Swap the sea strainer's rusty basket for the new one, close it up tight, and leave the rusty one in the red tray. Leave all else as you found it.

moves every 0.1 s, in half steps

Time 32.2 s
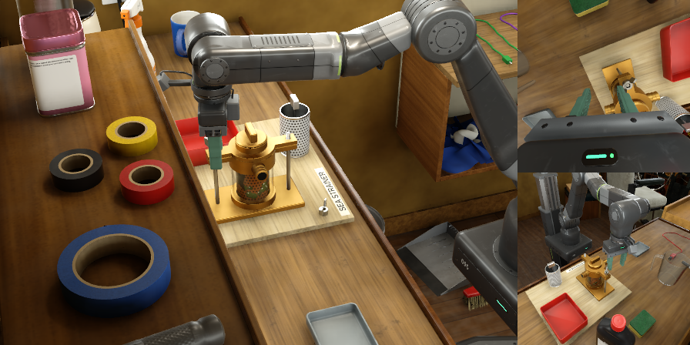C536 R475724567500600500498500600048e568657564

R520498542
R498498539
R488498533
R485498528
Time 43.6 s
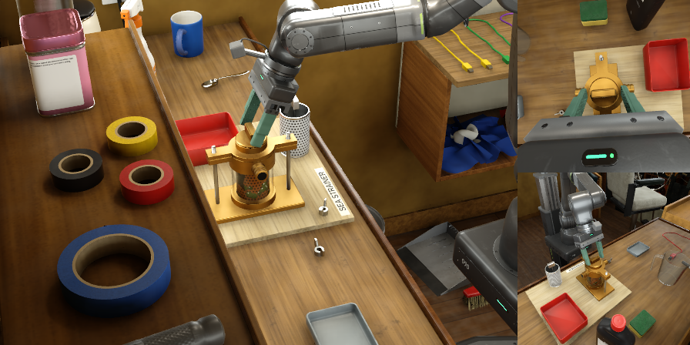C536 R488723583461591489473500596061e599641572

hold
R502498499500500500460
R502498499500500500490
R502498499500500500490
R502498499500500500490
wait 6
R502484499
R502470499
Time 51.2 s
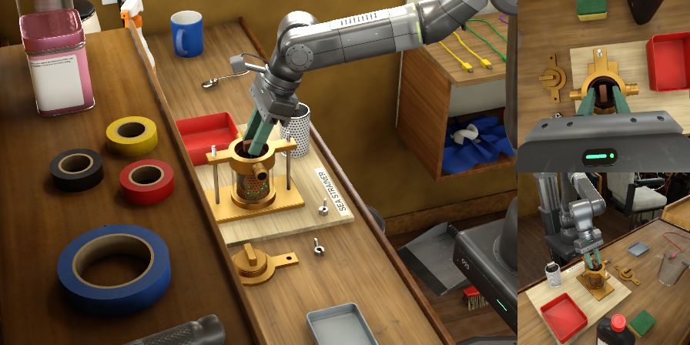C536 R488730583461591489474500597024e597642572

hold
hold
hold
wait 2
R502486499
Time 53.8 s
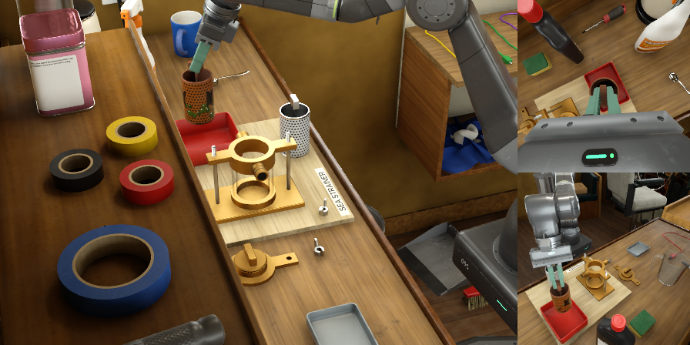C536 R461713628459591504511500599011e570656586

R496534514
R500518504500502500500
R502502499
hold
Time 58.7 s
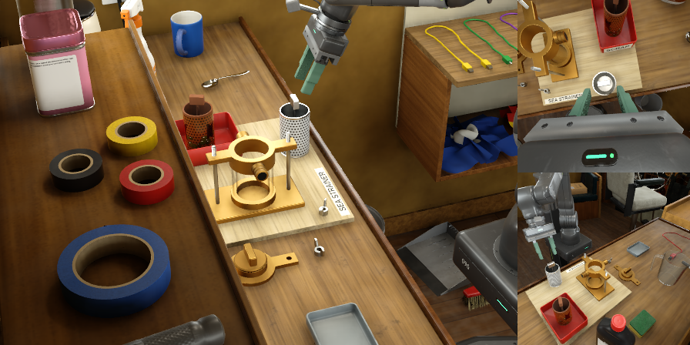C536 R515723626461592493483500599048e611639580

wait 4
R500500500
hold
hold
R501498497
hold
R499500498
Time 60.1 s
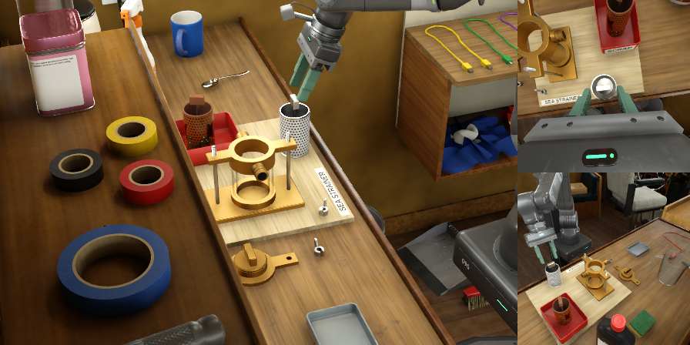C536 R512728626462592491479500598048e606640582

R488530495
R494520497
R498510496
hold
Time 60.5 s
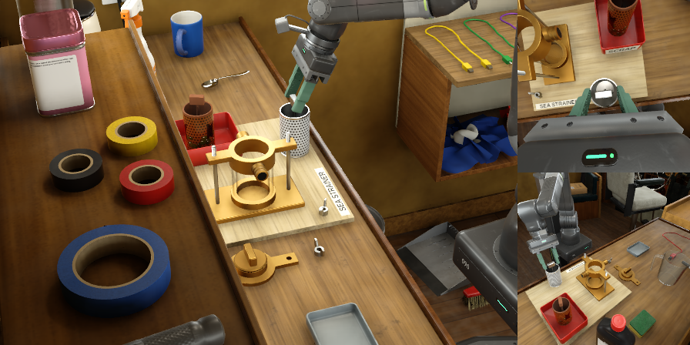C536 R510733625462592491478500598048e603641583

hold
R502498499501500502460
R502498499501500502460
R502498499500500500460
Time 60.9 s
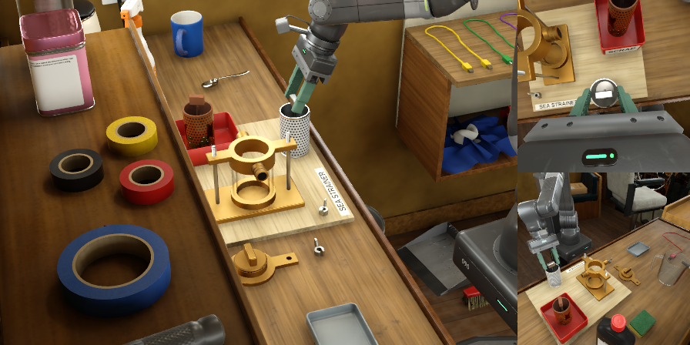C536 R510733625461592492478500598042e603641583

R502498499500500500460
R502498499500500500490
R502498499500500500490
R501498497500500500490
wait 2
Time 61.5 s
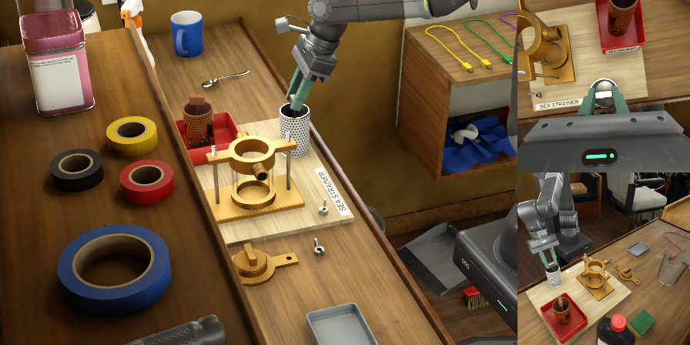C536 R510733625461592491478500598029e603641583

R502498499
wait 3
R501478497
R499456494
R494432480
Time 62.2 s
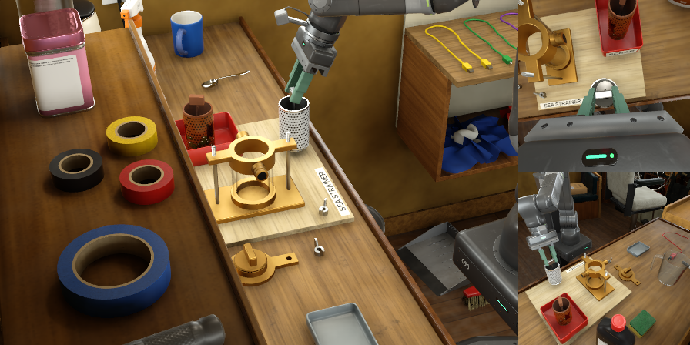C536 R509727625461592491478500598029e605640582

R486416465500502500500
R477410449500504500500
R471412436500506500500
R463420427500506500500
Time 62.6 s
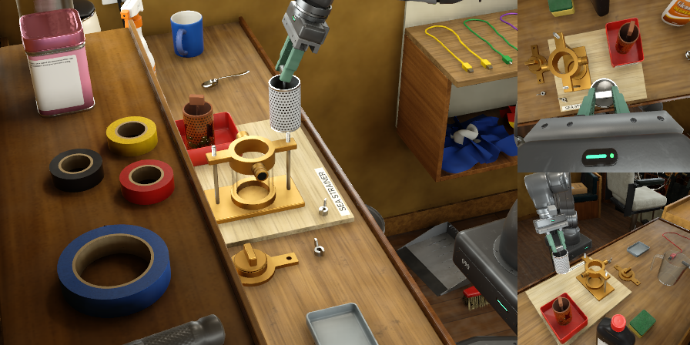C536 R503708613462592493482500598029e609639578

R460426421501504502500
R459434415499504503500
R459442413498506501500
R460458417
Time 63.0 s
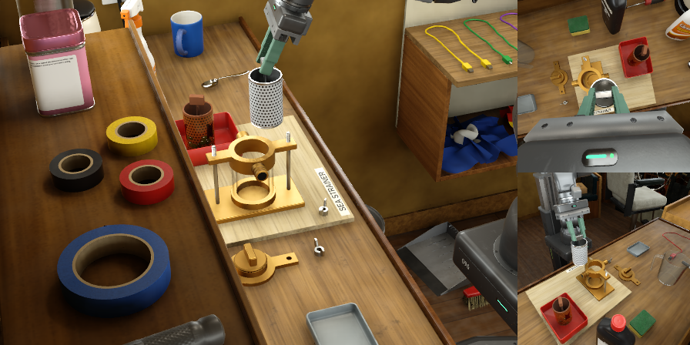C536 R494694595461592495486500599029e607639574

R465474426500502500500
R473498440
R479518457499502503500
R491526478
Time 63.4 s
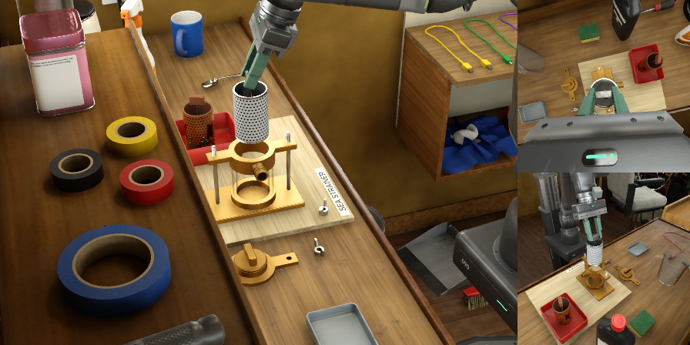C536 R488695583461592495487500599029e603640572

R499524494500500500500
R503514501
R503504501
hold
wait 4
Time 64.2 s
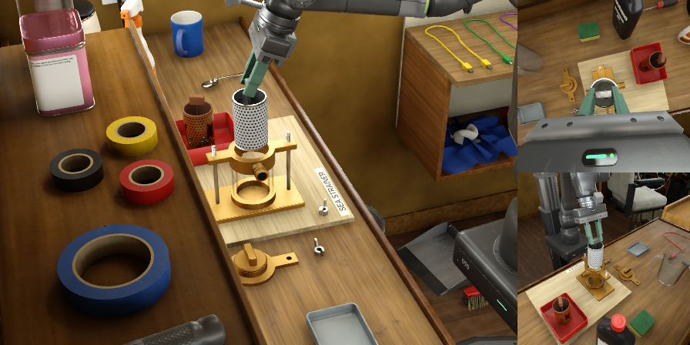C536 R488698583461592495487500599029e603640571

R504498500
hold
hold
hold
R503506501
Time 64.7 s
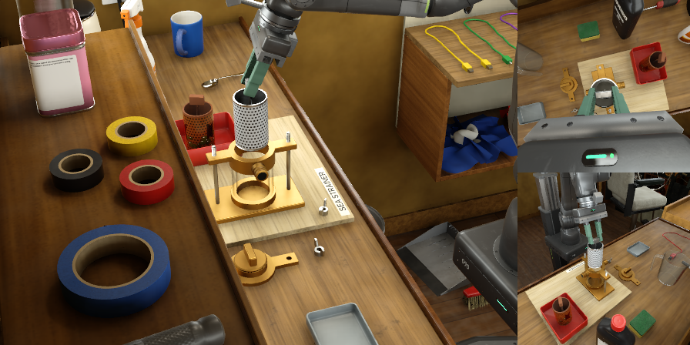C536 R488698583461592495487500599029e603640571

R503516501
R503520501
R502520499
R502522499
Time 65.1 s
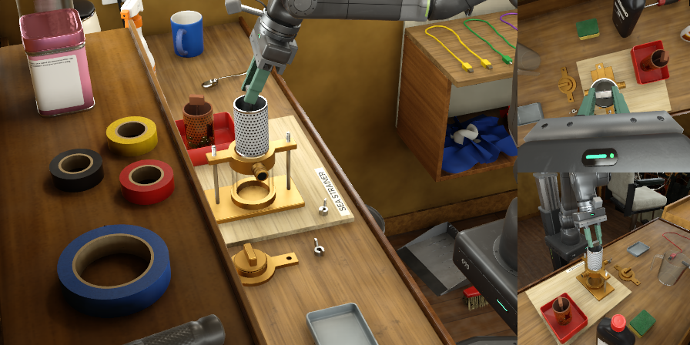C536 R488702583461592495487500599029e603640571

R502530499
R502544499
R502556499
R503564501
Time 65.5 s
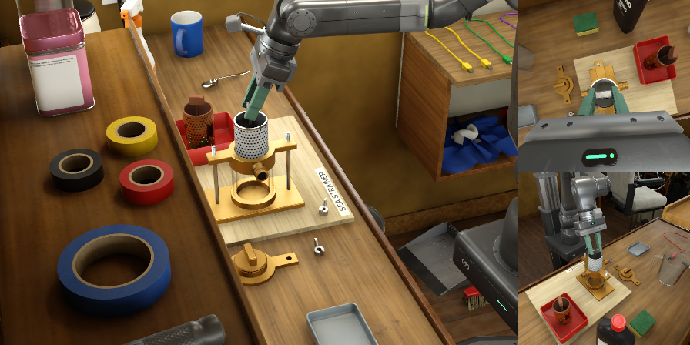C536 R488712583461592495487500599029e601641571

R503566501
R504562500
R504554498
R502540499
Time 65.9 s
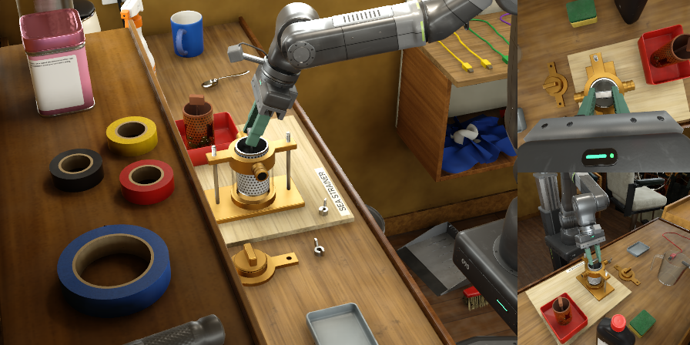C536 R488726583461592495487500599029e598642571

R502526499
R503512501
hold
hold
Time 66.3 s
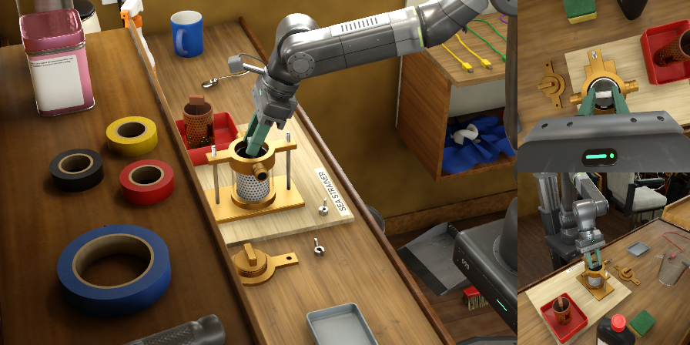C536 R488730583461592495487500599029e596642571

R502498499500500500514
hold
hold
hold
hold
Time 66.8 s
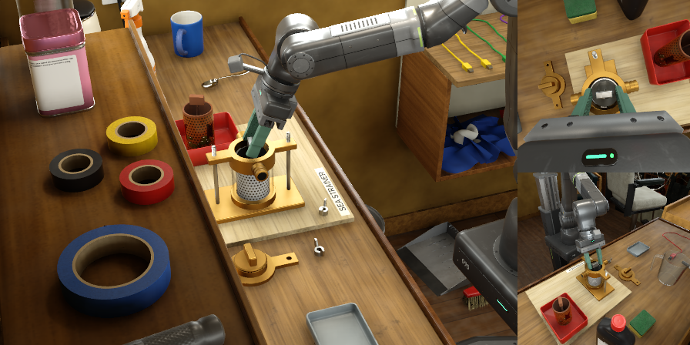C536 R488730583461592495487500599043e596642571

R503500501
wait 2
R510484502
R516466500
R517454489
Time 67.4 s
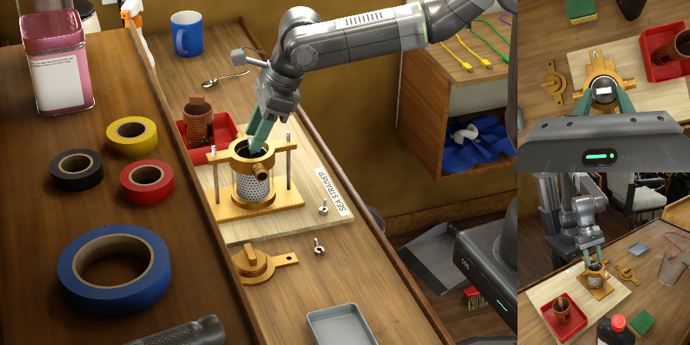C536 R490725583461592495487500599043e599642571

R514456470500498500505
R511470440500494500500
R510488413501494502510
R508512396501492502500
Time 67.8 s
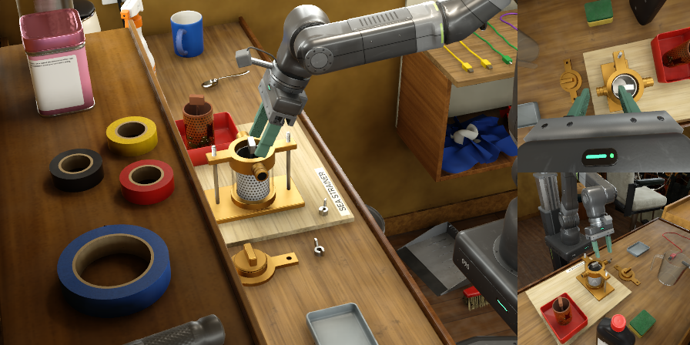C536 R492721568460592494483500599053e604640569

R507530390499490503505
R505548393498490501500
R503560403498490501503
R502568422498490501500
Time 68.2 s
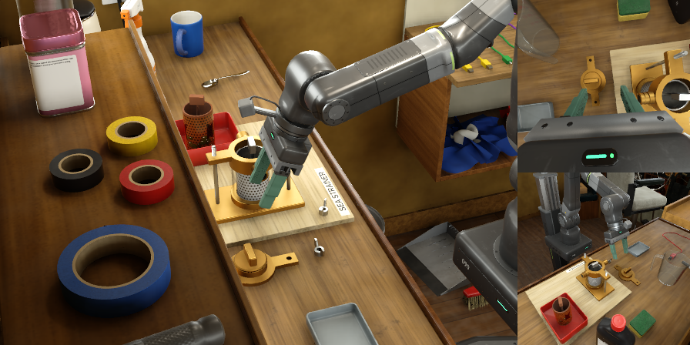C536 R492732546460591490476500597061e601641563

R500566441499492503500
R498558462
R500548479498498501500
R500534491
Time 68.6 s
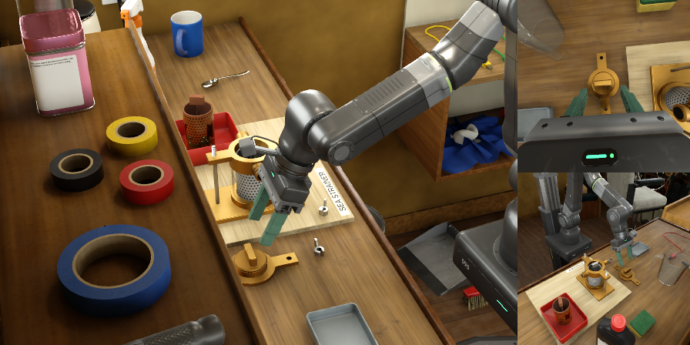C536 R492745539460591489473500596061e595644559

R501522497
R502508499
hold
hold
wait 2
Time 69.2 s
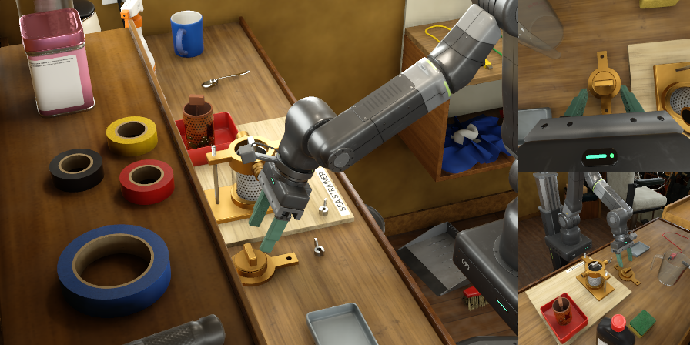C536 R492747538460591489473500596061e593644558

R495512498
R487528498
R485536497
R485536497
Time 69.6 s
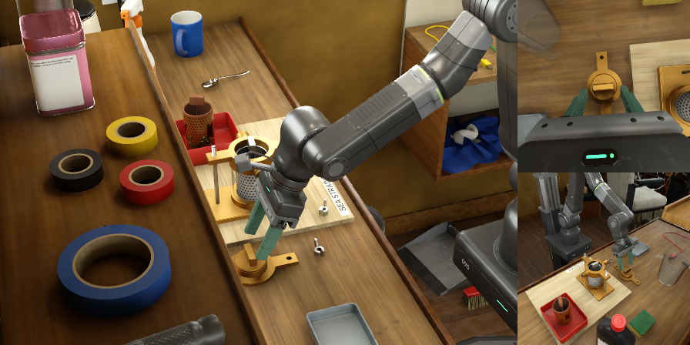C536 R489752538460591489473500596061e589646556

R489530497
R492520498
R497510499
hold
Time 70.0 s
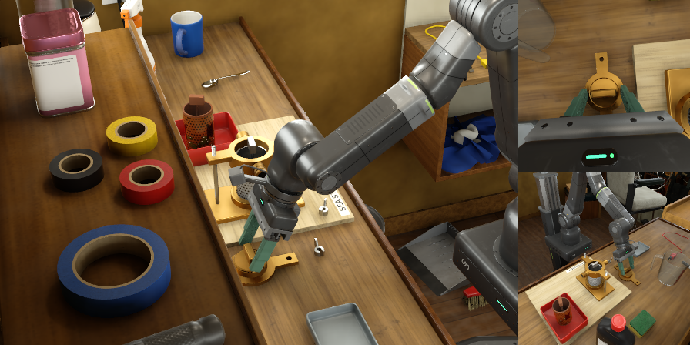C536 R487757537460591489473500596061e584648555

hold
R502498499500500500460
R502498499500500500460
R503498501500500500460
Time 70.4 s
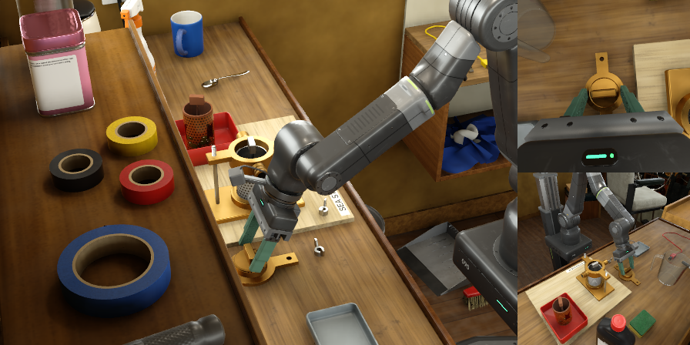C536 R487757537460591489473500596059e584648555

hold
R503498501500500500460
R503498501500500500490
R503498501500500500490
R503498501500500500490
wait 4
R501476502
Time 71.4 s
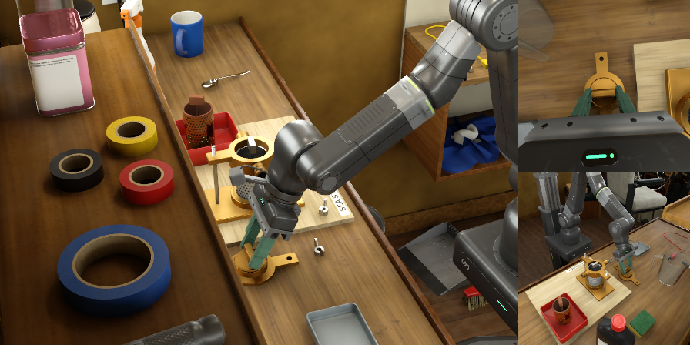C536 R487757537460591489473500596044e585648555

R502450504
R501418511
R504398520
R503388535
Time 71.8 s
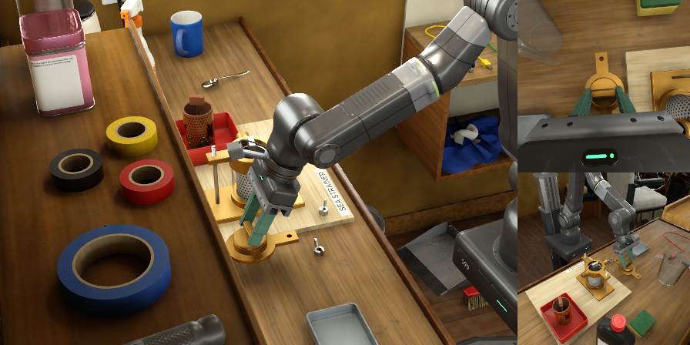C536 R488742539461591489473500596044e592645558

R502388551
R501396565
R503406578
R504418588
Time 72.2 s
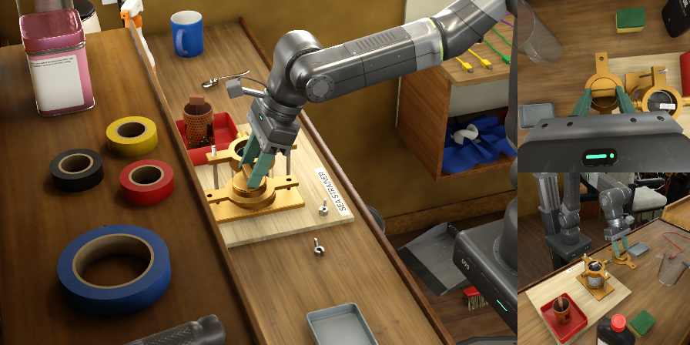C536 R488721553461591488473500596044e600641565

R503428596
R503444596
R506458592
R506478579
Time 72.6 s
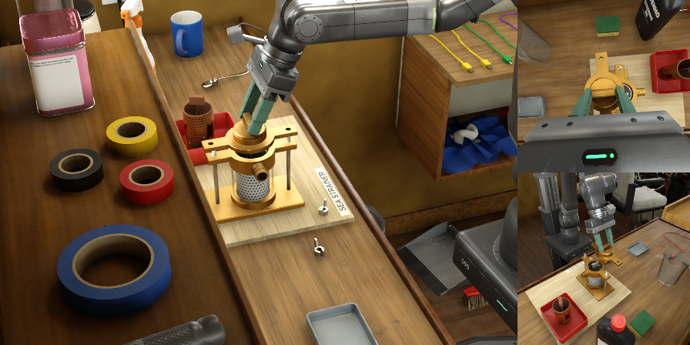C536 R488709573460591488473500596044e603640570

R503494562
R503508539
R503512519
R503506505
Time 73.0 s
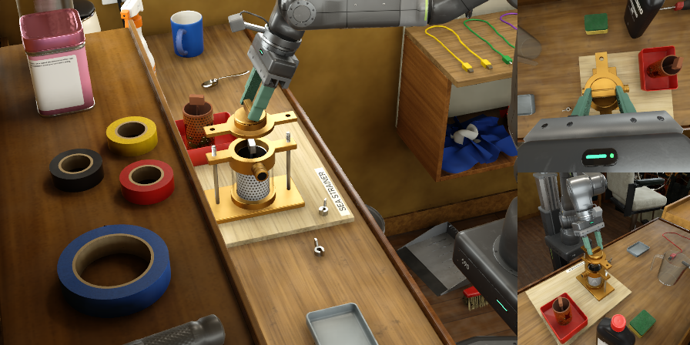C536 R488710583460591489473500596044e602641572

R503498501
hold
hold
R504508500
R504522500
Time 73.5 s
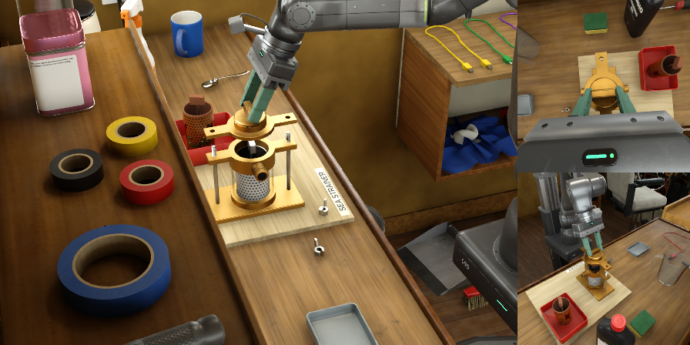C536 R488712583460591489473500596044e602641572

R504524500
R504514498
R504504498
R504498500
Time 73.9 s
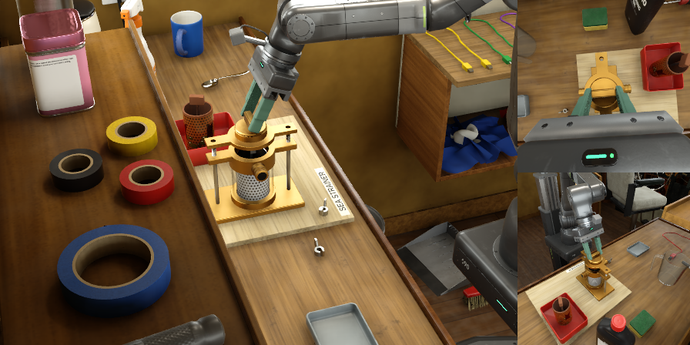C536 R488717583460591489473500596044e601641572

hold
hold
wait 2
R504496498501500502500
R504500498
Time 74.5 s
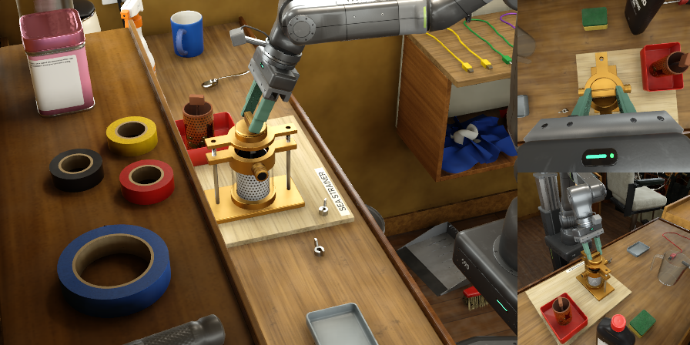C536 R489717583460591489473500596044e601641572

R504504498
R504506500
R504506500
R504506500
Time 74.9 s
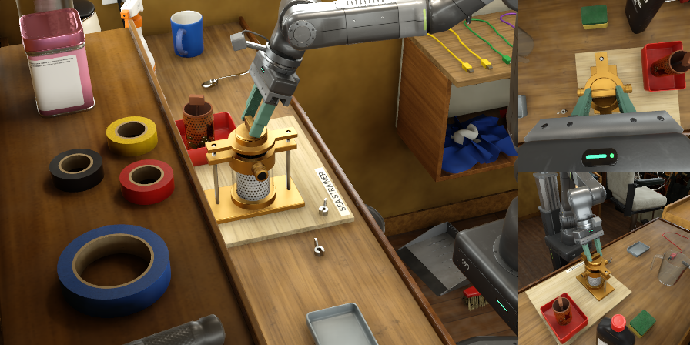C536 R489719583460591489473500596044e601641572

R502506499
R502506499
R504506500
R504506500
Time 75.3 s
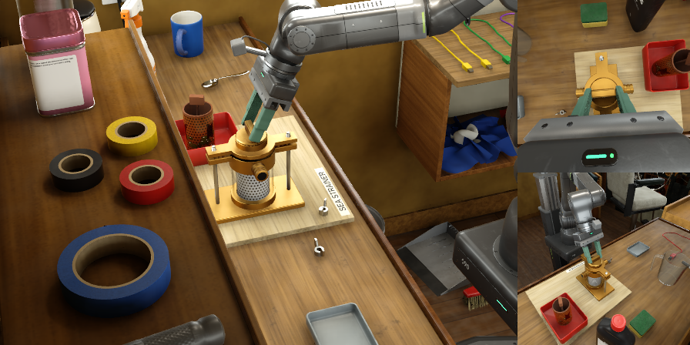C536 R489722583460591489473500596044e600641572

R504504500
R504502498
hold
hold
R502500499500500500518
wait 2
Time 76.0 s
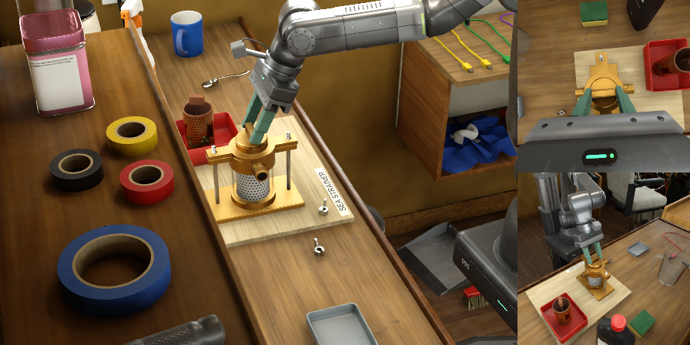C536 R489723583460591489473500596044e599641572

hold
hold
hold
hold
hold
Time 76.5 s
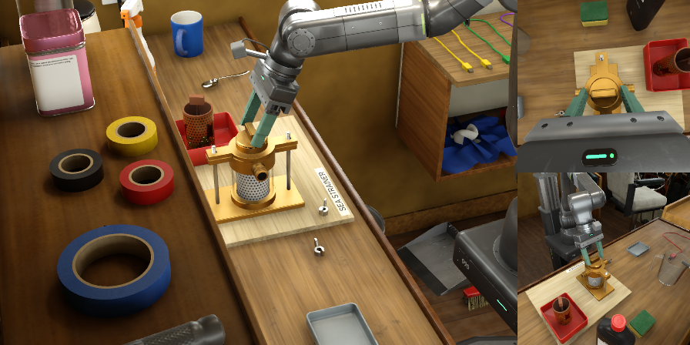C536 R489723583460591489473500596062e599641572

R508484502
R515468503
R520460496502500499500
R525464482503500496500
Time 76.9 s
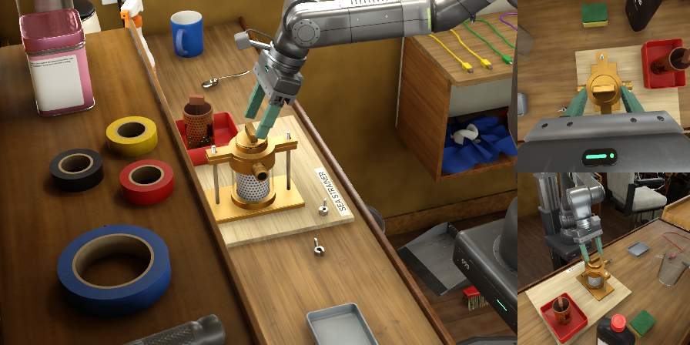C536 R491718583460591489473499596062e603640572

R536484461502498492500
R547506443503496489496
R557530429507496483500
R560548421508496477494
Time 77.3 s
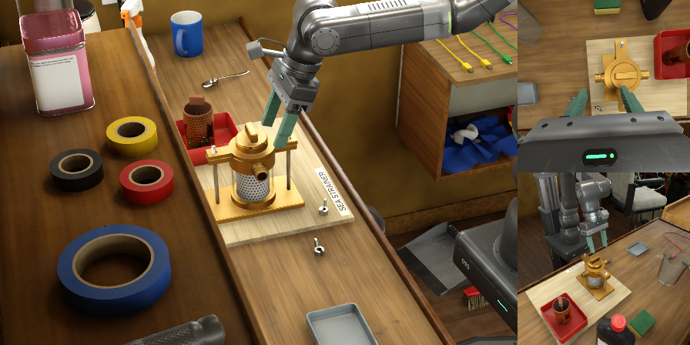C536 R501719572468595492471499596062e609639570

R558562422507494476500
R556570427507494474495
R551576434507494474500
R546580442506496477500
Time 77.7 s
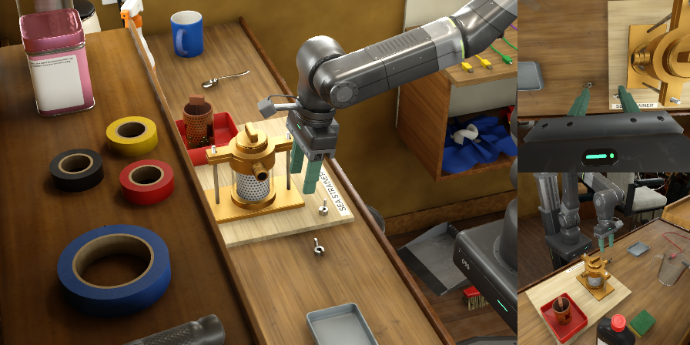C536 R512734556487599497467499594053e605640565

R536578453506496481500
R527570465504496486500
R518558479502498490500
R512546489501498493500
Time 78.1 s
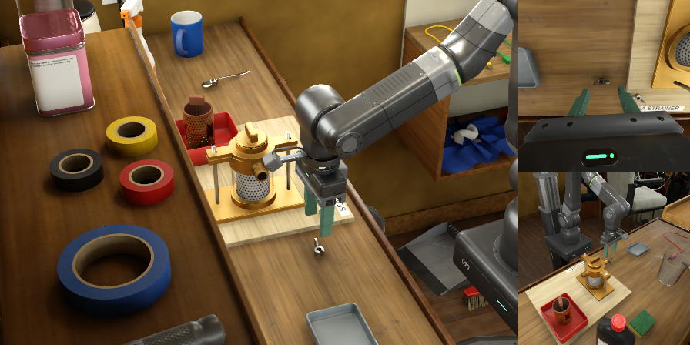C536 R519749548499600500465499594053e598642560

R506532494
R504520498
hold
hold
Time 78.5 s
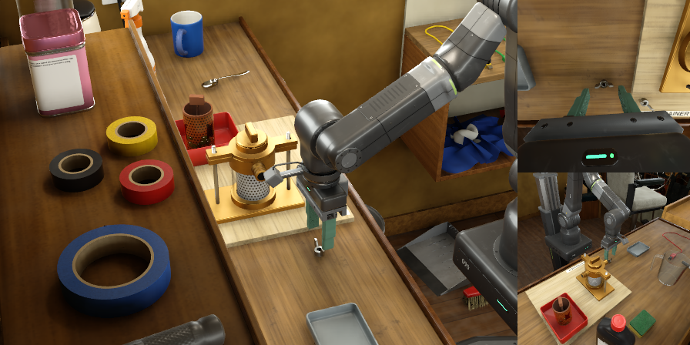C536 R519755547500600500464500593053e595644559

R500498500
hold
hold
hold
hold
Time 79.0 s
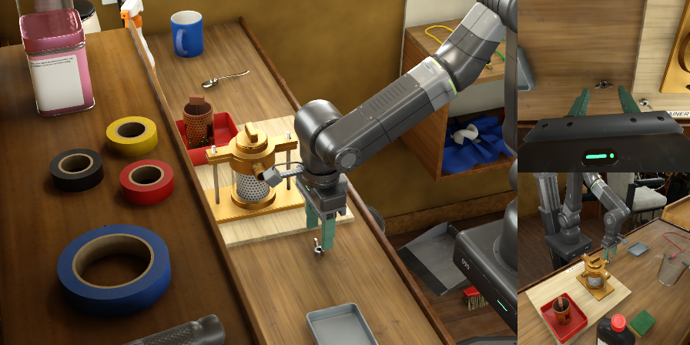C536 R519754547500600500464500593053e595644559

R503510501
R503524501500502500500
R501530502
R500530500
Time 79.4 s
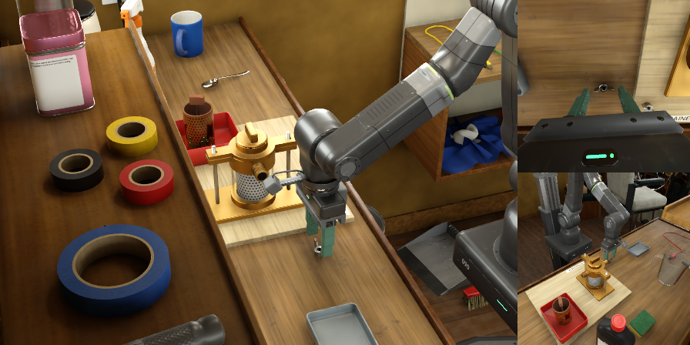C536 R519760547500600500465500594053e592645558

R502526499500502500500
R502518499
R501508502
R501502502
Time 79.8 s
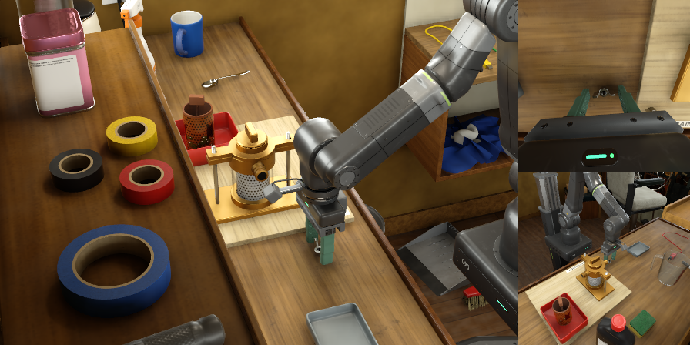C536 R519763547500600500466500594053e590646557

hold
R502498499500500500460
R502498499500500500460
R503498501500500500460
hold
R501500502499500503460
